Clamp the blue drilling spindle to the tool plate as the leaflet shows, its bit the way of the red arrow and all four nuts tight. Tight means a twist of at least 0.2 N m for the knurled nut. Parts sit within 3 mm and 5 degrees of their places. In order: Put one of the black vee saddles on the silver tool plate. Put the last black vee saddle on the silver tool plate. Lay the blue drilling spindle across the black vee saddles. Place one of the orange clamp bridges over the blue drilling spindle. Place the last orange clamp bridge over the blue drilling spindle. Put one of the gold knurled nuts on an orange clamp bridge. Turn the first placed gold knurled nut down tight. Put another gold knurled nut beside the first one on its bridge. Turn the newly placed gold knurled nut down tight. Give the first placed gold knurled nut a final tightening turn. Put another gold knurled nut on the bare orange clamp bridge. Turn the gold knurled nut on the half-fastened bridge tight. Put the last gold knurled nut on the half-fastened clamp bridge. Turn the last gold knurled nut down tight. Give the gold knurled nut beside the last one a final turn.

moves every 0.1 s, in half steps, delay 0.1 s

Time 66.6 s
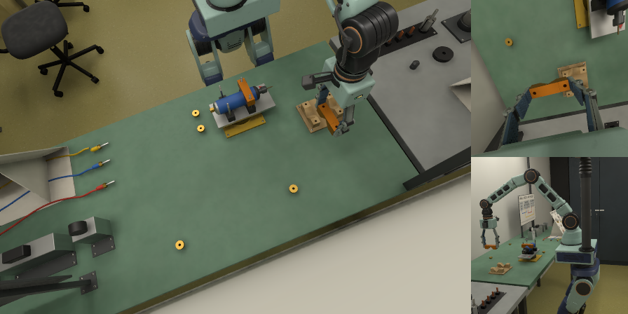C568 R543655342501600499462501592085e503547408

R387482539502504501500
R385482538
R387482539
R387482539
R388482537
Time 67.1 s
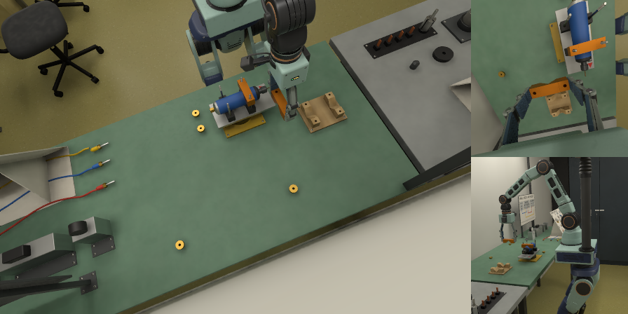C568 R512651353501600499463501593085e488535422

R388484537
R387484539
R389484538
R404494532
R426508525
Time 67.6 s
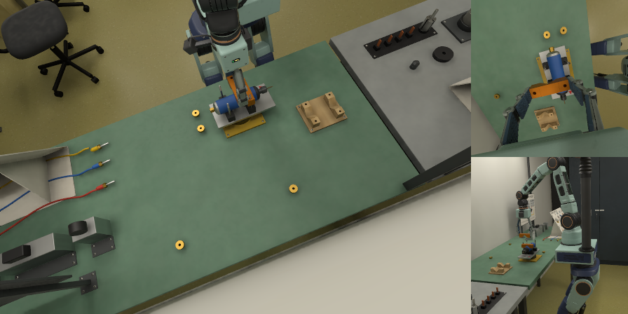C568 R482646363501600499463501593085e478529436

R457520513
R483526505
R497518501
hold
hold
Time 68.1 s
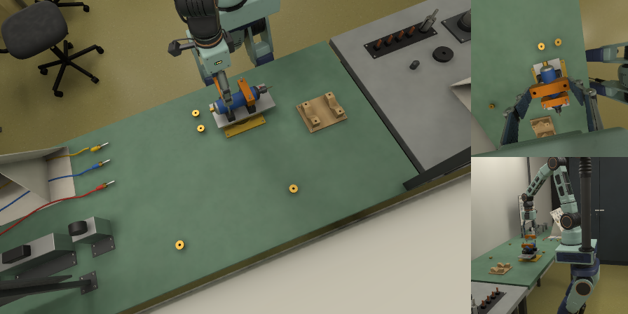C568 R474651366500600500463500593085e476529437

R500500500
hold
R498504499
R499508497
R499510497
R500510500
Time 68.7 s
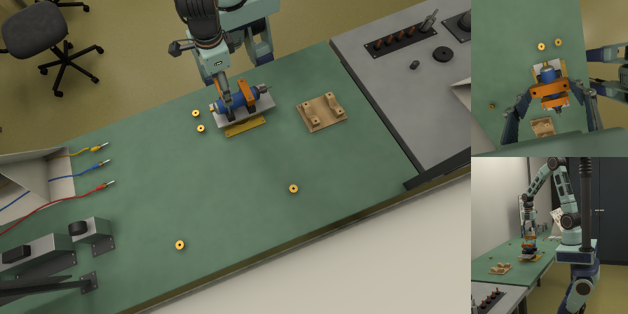C568 R474652365500600500463500593085e476529436

R500510500
R500510500
R500510500
R500510500
R500510500
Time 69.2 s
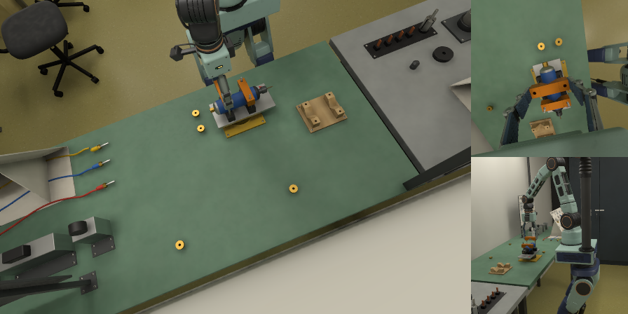C568 R474655365500600500463500593085e476530434

R500512500
R500512500
R500510500
R500510500
R500510500
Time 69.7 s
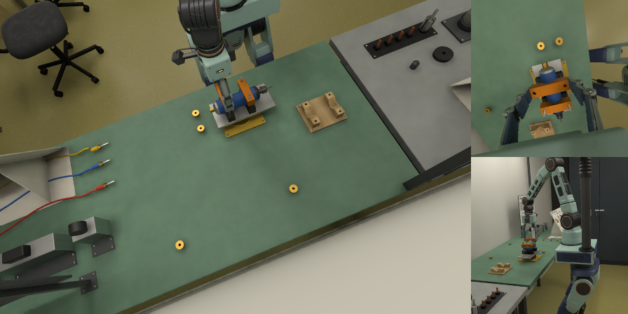C568 R474658365500600500463500593085e476531432

R500514500
R500518500
R500522500
R500500500
hold
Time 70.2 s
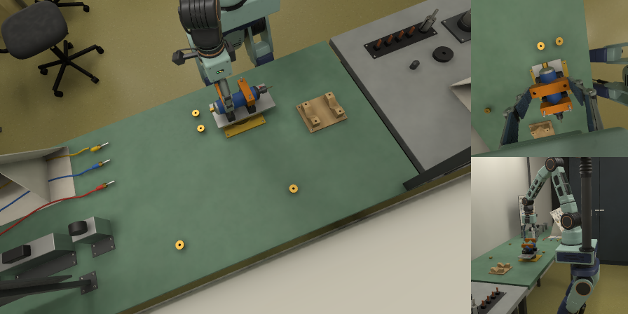C568 R474658365500600500463500593085e476531431

hold
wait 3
R500502500
R500504500
hold
hold
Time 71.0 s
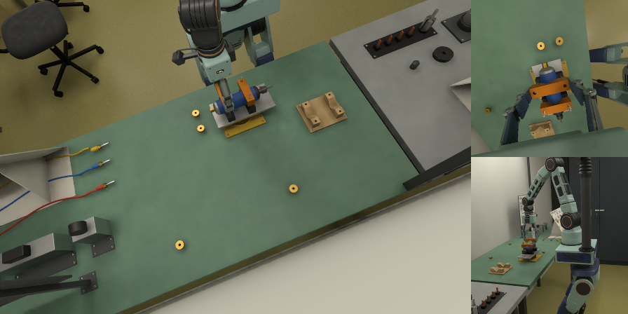C568 R474658365500600500463500593085e476531432

R500506500
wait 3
R501504498
R499504497
R498506499
R497506501
hold
R499504502
hold
R501506504
R501506503
hold
R504504501
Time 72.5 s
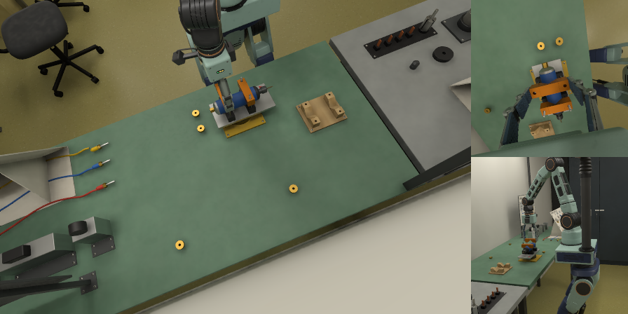C568 R474658365500600500463500593085e476531432

R504506501
R503506499
hold
R501506496
R499504496
hold
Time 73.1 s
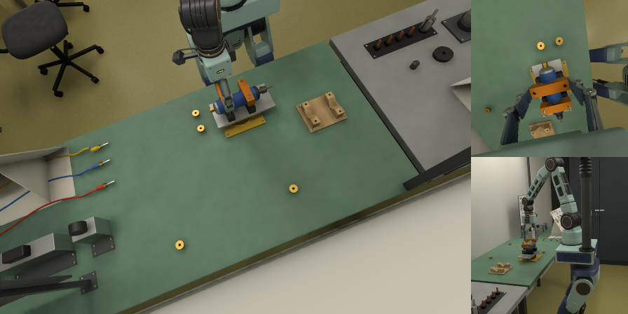C568 R474658365500600500463500593085e476531432

R498506493
R496504494
hold
R493504495
hold
R494506498
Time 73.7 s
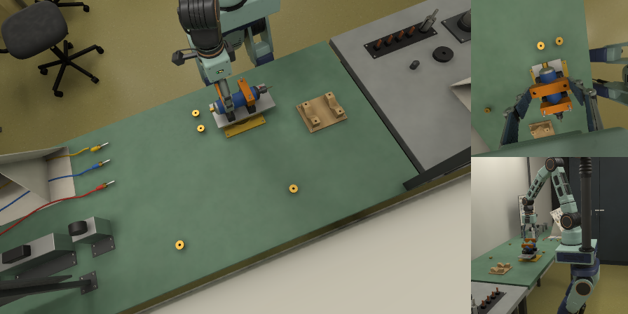C568 R474658365501600500463500593085e476531431

hold
R492504499
R493504502
R495504502
R495506502
R496506505
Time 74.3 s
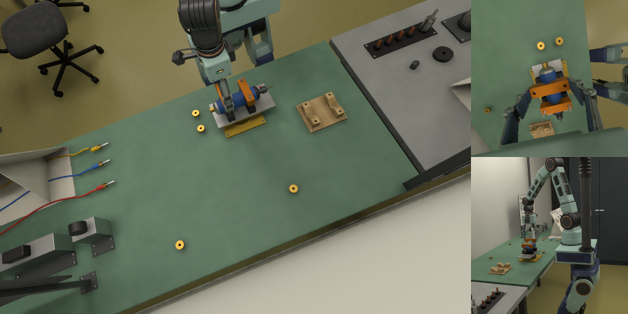C568 R474658365501600500463500593085e476531432

hold
R499504502
R498500499
R498502499
R498506499
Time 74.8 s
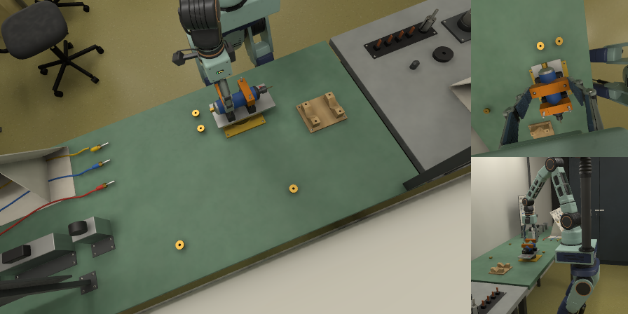C568 R474659366501600500463500593085e476531432

R500508500
R500506500
R500506500
R500506500
R500508500
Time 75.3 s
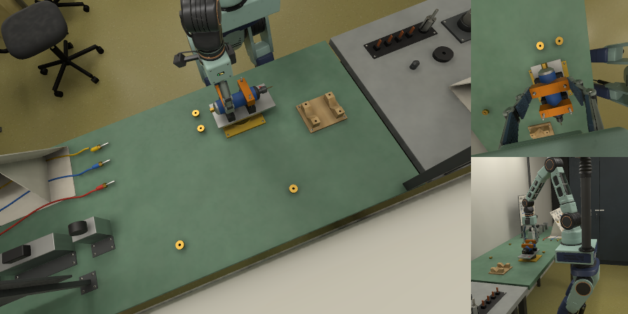C568 R474661366500600500463500593085e476531430

R500508500
R500508500
R500506500500498500500
R500506500
R500508500
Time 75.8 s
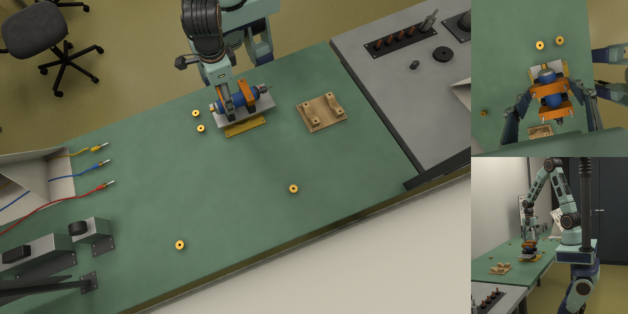C568 R474663366500600500463500593085e476532429

R500508500
R500508500
R499508502
hold
R499510502
R499508502503500499500
hold
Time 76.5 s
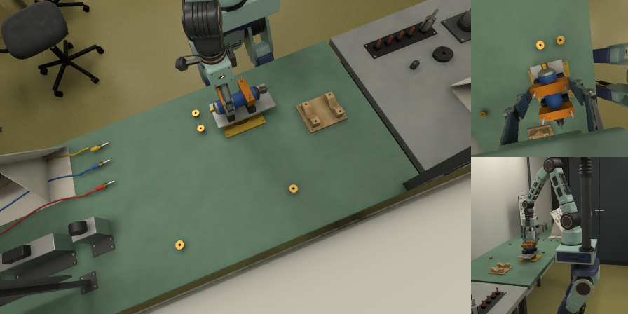C568 R474664365500600499463501593085e476532428

hold
R499508502500502500500
R500500500500500500500
hold
hold
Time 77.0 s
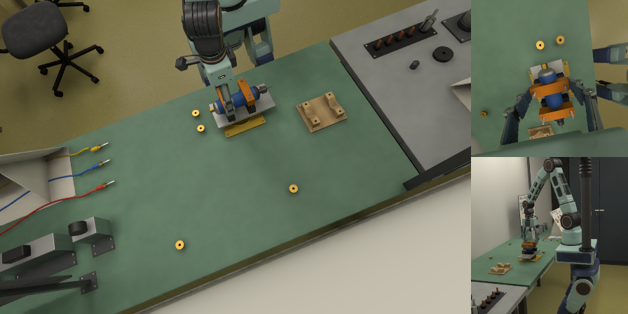C568 R474664365500600499463501593085e476532428

hold
hold
R500502500500500500515
hold
hold
hold
